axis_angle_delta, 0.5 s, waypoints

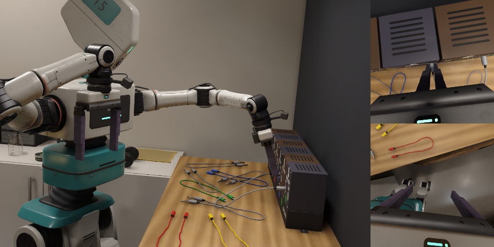R 281 -220 244, 0 0 -100, 0 -100 0, 128. L 592 400 107, 31 14 -94, 41 -91 0, 13. Base. Camera 1070 -1148 552, -48 86 -18, 87 50 6

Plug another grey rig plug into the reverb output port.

right position: -0.1 -0.1 0.0; rotation: 0.19 -0.98 0.08 0.1
left position: 0.0 -0.1 0.1; rotation: 0.38 -0.84 0.38 0.5; gripper: 2.3
base: 0.0 0.0 0.0
